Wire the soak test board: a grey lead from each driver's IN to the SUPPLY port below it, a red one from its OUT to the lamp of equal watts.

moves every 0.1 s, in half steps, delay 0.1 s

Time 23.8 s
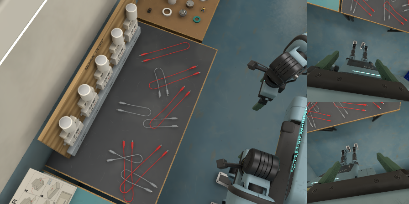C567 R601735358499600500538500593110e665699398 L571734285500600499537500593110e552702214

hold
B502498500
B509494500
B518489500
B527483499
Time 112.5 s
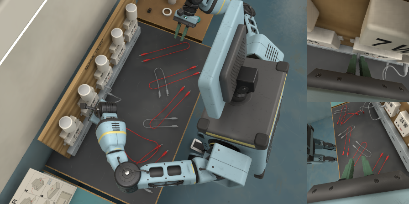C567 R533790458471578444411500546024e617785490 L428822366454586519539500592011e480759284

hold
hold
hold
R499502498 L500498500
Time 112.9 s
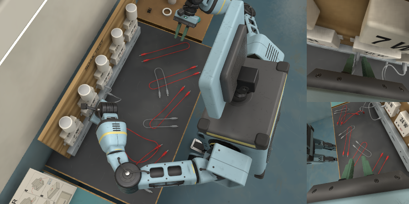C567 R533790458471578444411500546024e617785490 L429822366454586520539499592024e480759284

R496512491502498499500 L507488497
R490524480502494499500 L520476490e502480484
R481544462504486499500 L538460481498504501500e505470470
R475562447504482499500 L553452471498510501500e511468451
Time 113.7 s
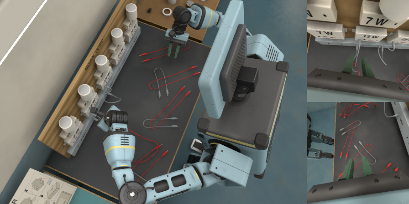C567 R525810441484581443404500528024e605796486 L444808356458585531559500581024e484752267

R469576437508478499500 L553468437504564505500
R469576437508478499500 L554468436504564505500
R469576437506478500500 L554468436506564504500
R468576440506478500500 L556468435505564502500
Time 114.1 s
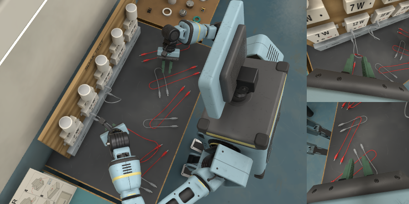C567 R518827427494584446401500511024e593806478 L456801342475583550589500545024e496753244

R469574441506480500500 L556468433505564502500
R473568446507482502500 L556468433507564502500
R480552460505486502500 L554470434506564500500
R487532473503490501500 L551472439506558500500
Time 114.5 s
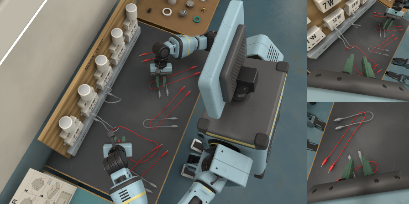C567 R512843415502586450400500496024e582812469 L468794328500580561600500499024e509756231

R493514488 L540478454504544499500
L524486469502530499500
L511494485
hold
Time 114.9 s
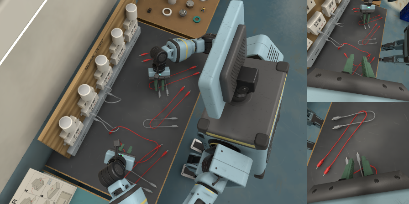C567 R511845413504587450400500493024e579814466 L475789319518578560596500471024e514756227

L500500500500502500500
hold
hold
R501518497
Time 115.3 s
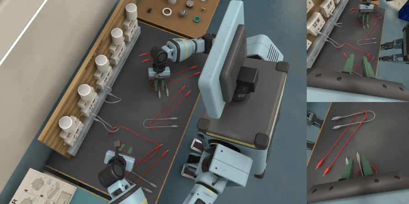C567 R511845413504587450400500493024e579814466 L475789319519578560595500470024e514756227

R502536495
R502544493
R501540491
R502534493
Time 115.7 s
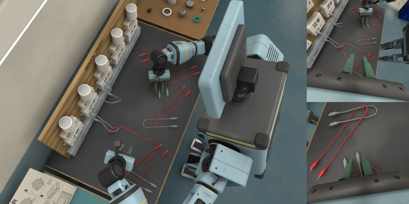C567 R511853412504587450400500493024e581816465 L475789319519578560595500470024e514756227

R500528496
R501516497
hold
hold
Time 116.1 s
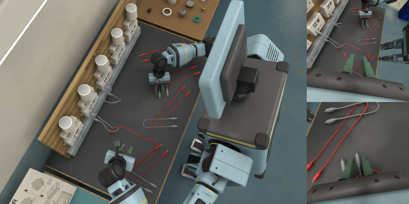C567 R511857411503587450400500493024e581817463 L476789319519578560595500470024e514756227

hold
R499504498500500500476
R499502498
hold
hold
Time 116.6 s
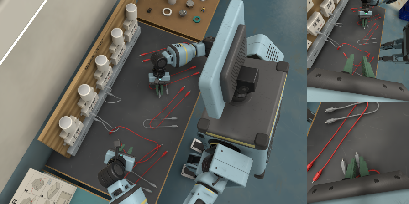C567 R511857411504587450400500493011e581817463 L475789319519578560595500470024e514757227

hold
R500486500
R500468500500502500500
R494440507500510500500
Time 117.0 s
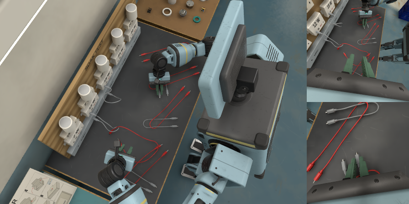C567 R511855411503587450400500493011e581817463 L475789319519578560595500470024e514757227

R491418514500520500500
R484408525500534500500
R479410534499546498500
R474430542497554499500
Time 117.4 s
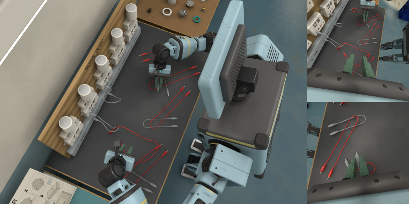C567 R508837415493587451401500513011e581813467 L475789319519578560595500470024e514756227

R470454550498558501500
R468482560496562501500
R465504569497564503500
R464518574497564503500
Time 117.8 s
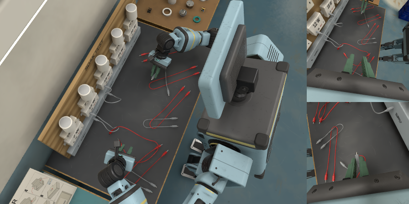C567 R502829427472586457417501555011e585810472 L475789319519578560595500470024e514756227

R463520575497564503500
R464522574498564505500
R466522578500564504500
R466520578500564504500
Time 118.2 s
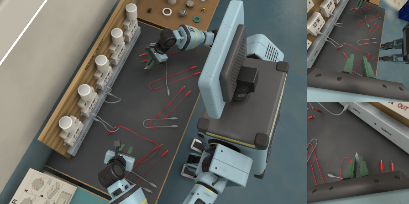C567 R494833443452584473452501588011e591812472 L475789319519578560595500470024e514756227

R466520578500564506500
R468522579500564506500
R468520579500564506500
R466520578502562506500
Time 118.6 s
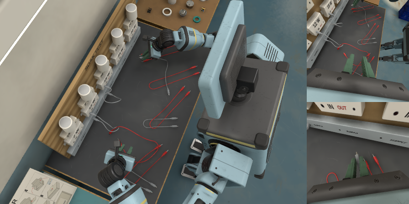C567 R487838461442581499499501600011e592816470 L475789319519578560595500470024e514756227

R464518574501556504500
R471512557501542504500
R481508535503528501500
R491504516503514501500
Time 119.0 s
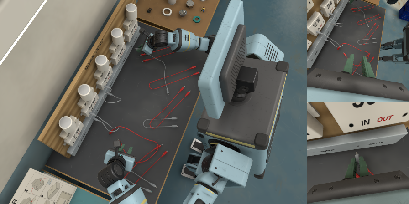C567 R480841475443580521535501594011e587818465 L475789319519578560595500470024e514756227

hold
hold
hold
R492502501
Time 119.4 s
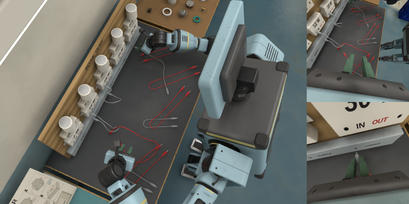C567 R480841476444579524539500592011e585818464 L475789319519578560595500470024e514756227

R483502507499502498500
R481500507
R485500506
R489500504
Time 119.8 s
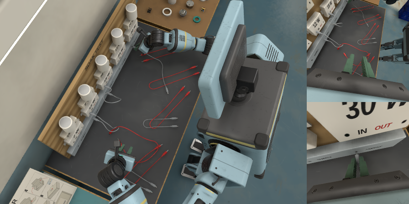C567 R477842477445580524540500592011e582818463 L475789319519578560595500470024e514756227

R490498506
hold
R493494503
hold
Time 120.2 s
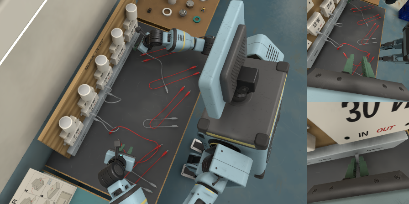C567 R476842478446581523540500592011e580817463 L475789319519578560595500470024e514757227

hold
R483494507502500506500
R474494510503500507500
R476494509
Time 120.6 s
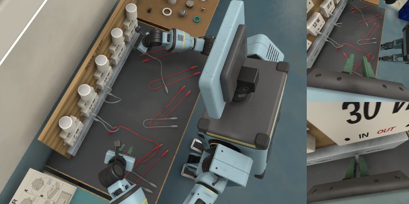C567 R475842478446580524540500592011e580817463 L476789318519578560595500470024e514756227

R485494506
R494494502502500506500
R504496499501500504500
R504496499501500502500
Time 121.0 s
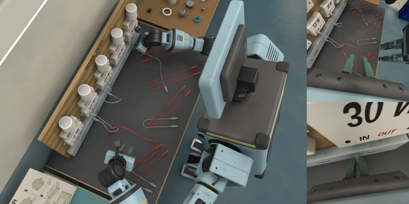C567 R474842478445580524540500592011e579817463 L475789319519578560595500470024e514756227

hold
hold
R503496497500500500513
hold
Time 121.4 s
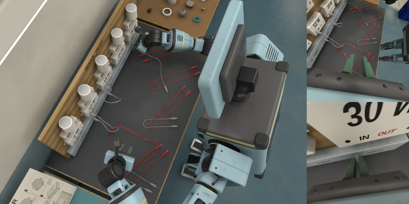C567 R474842478445580524540500592011e580817463 L475789319519578560595500470024e514756227

R504496499
hold
R504494499
R513482495
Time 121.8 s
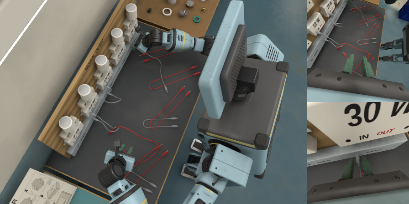C567 R475841478445580524540500592024e580817463 L475789319519578560595500470024e514756227

R527470487500498500500
R544458476500494500500
R551462465500482500500
R548480458499464498500
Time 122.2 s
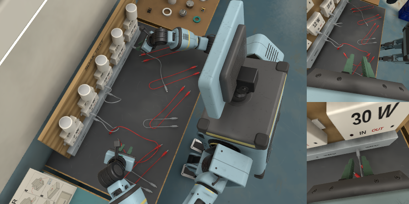C567 R482834474444580522537500593024e584817465 L475789319519578560595500470024e514756227

R539498452499450496500
R533508446498440494500
R531514443498434494500
R531516443499434496500
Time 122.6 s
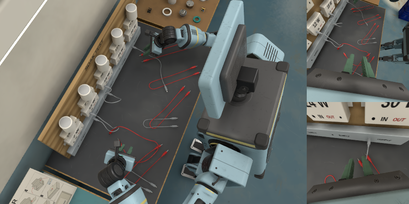C567 R491834463442581500499500600024e594816470 L475789319519578560595500470024e514756227

R532516445499434498500
R533516446500434496500
R535514446500434496500
R535514448501434497500
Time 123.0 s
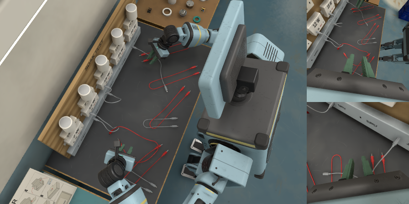C567 R498837451451583473451500587024e599813474 L475789319519578560595500470024e514756227

R536514449501434497500
R536514449503434497500
R536514449503434497500
R537512451501434497500
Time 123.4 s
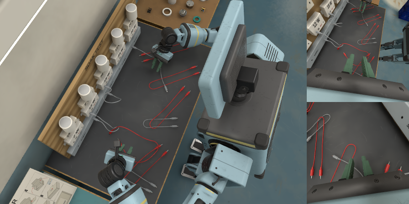C567 R506840440471584455415499553024e597811475 L475789319519578560595500470024e514756227

R538512453502434499500
R538514455504436499500
R538514455504436499500
R535512458504438500500
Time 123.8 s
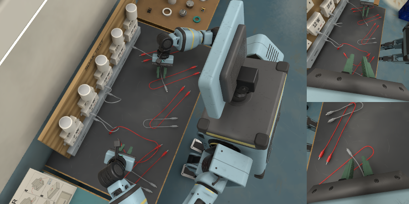C567 R514843429497586449400500506024e591811474 L475789319519578560595500470024e514756227

R530510467503448501500
R522508479502466499500
R510504487502480499500
R504502494
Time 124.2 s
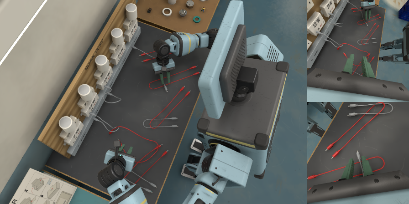C567 R520845423514587452404500472024e585811472 L475789319519578560595500470024e514756227

hold
hold
hold
R500516496498500501500
R501534491497498499500
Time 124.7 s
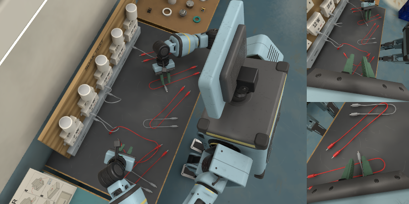C567 R520845422515587453405500470024e584811471 L475789319519578560595500470024e514756227

R500542489
R500540489
R501534491
R502526495
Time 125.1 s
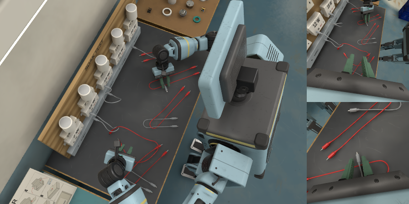C567 R520854420516586452405500469024e585814469 L475789319519578560595500470024e514756227

R501514497
hold
hold
R500502500500500500476
hold
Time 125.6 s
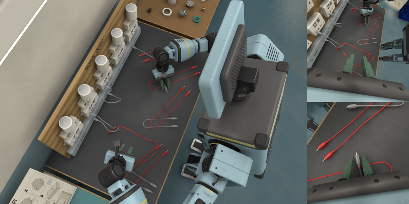C567 R520857420515586452405500470024e585815468 L475789319519578560595500470024e514756227

hold
hold
hold
R499486498
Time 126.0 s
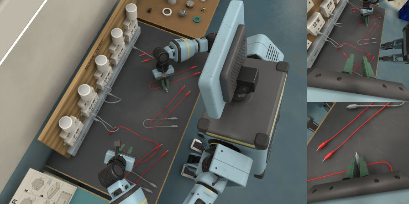C567 R520857420515586452405500470011e585815468 L475789319519578560595500470024e514756227

R500468500
R493440505500510500500
R489420511500522500500
R482410520500538500500
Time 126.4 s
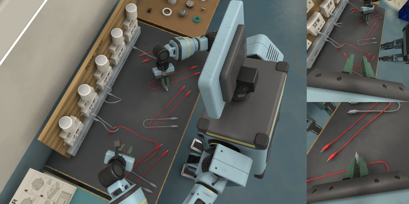C567 R519850420514586451404500472011e585813470 L475789319519578560595500470024e514757227

R473410525500552500500
R469422531500558500500
R466440539500560500500
R461462548500562500500
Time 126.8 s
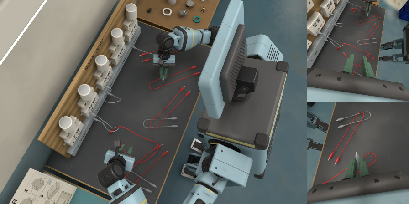C567 R514831425496587450400500508011e587808475 L475789319519578560595500470024e514756227

R458480551500562500500
R459490555500562500500
R458492557500564500500
R458494557501564502500
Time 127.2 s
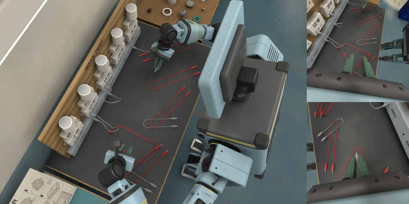C567 R506825437474586457415500552011e590806477 L475789319519578560595500470024e514756227

R460494558501562502500
R460492558502562499500e496506495
R460492558502564499500
R460494558500564500500
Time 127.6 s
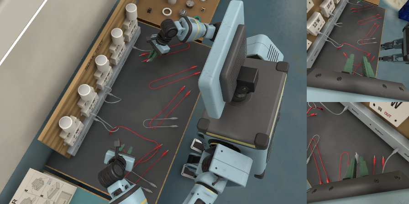C567 R497823449457586474449500586011e590806477 L475789319519578560595500470024e514756227

R463492559501562502500
R464492561503562501500
R462490562502562499500
R459492561500560500500
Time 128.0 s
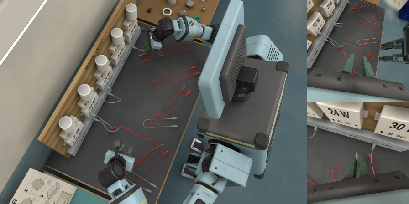C567 R489821463450586497494500600011e586806475 L475789319519578560595500470024e514756227

R460492556501556502500
R470496544502542499500
R480496527502528499500
R490498513
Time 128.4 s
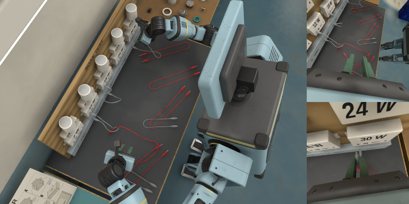C567 R481820475453587517534500594011e577805472 L475789319519578560595500470024e514756227

R497500503500504500500
hold
hold
R493500503
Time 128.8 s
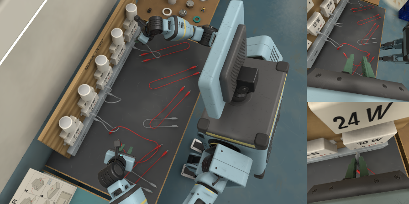C567 R480820476454587520540500592011e575805471 L475789319519578560595500470024e514756227

R483500507
R481500507500502500500
R485500506
R489500504
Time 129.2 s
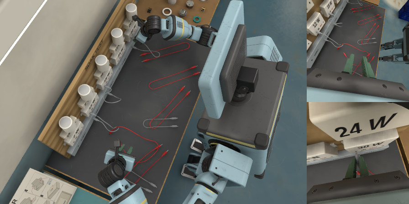C567 R477820477454587520540500592011e572804470 L475789319519578560595500470024e514756227

R490500506
hold
hold
hold
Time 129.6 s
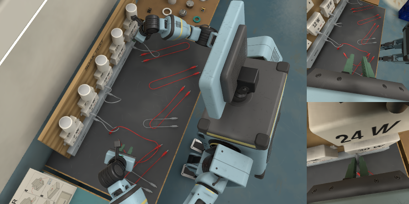C567 R476820478455587520540500592011e571803470 L476789318519578560595500470024e514756227

R484500508502500506500
R476498511505500507500
R478498511
R486498508
R495498504500500504500 L496502501
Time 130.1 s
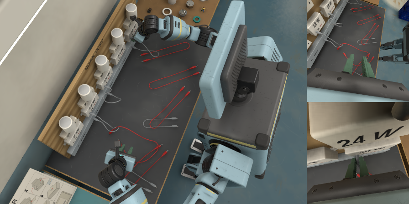C567 R474820478455587521540499592011e570803469 L476789318519578560595500470024e514757227

R503500501499500503500
R504500499
R504500499
hold
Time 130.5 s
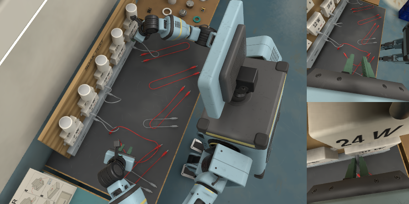C567 R474820478454586520540500592011e571803470 L475790319519578560595500470024e514756227

hold
R504498499499500498513
hold
hold
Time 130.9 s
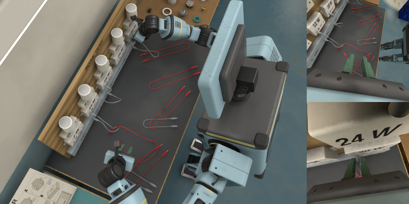C567 R475820478454586520540500592023e571803470 L475790319519578560595500470024e514757227

hold
R500500500 L500502500
R507490497 L507510495500510500500
R521476492 L513522489498522501500
R539460485500496500500 L522540481496536501500
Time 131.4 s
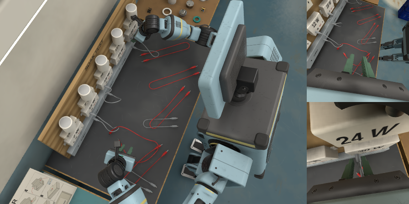C567 R476819478454586520540500592024e571803470 L476790318521578559594500467024e514757227

R556450478501490502500 L530556473494550502500e485500510
R565452473501474502500 L536566467494560502500
R569460473501458502500 L537568464495564504500
R567466474500446504500 L537570462495564504500
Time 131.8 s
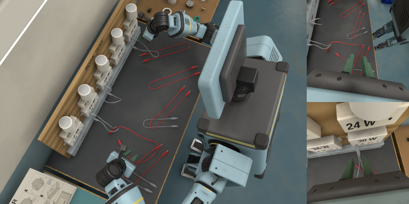C567 R487809473451586516531500595024e579803475 L482802312539580546577500436024e512757229

R567470474500438504500 L533570464496564506500
R569472473498434505500 L532570462496566506500
R569472473498434507500 L532570462497566508500
R571472472496434506500 L530570462497564508500e485508512
